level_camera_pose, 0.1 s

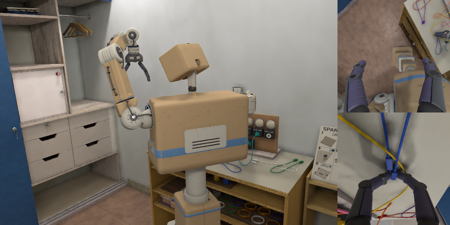R 256 725 1685, -14 97 20, -81 0 -59, 7, tips 0 -12 145, 0 12 146. L -187 153 1421, -4 99 15, 95 -1 30, 126, tips 0 75 146, 0 -74 147. Base. Camera 741, -1 23 97, 100 5 0
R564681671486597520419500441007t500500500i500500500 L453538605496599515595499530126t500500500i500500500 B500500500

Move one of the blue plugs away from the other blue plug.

R564681671486597520419500441000t500511496i500483493
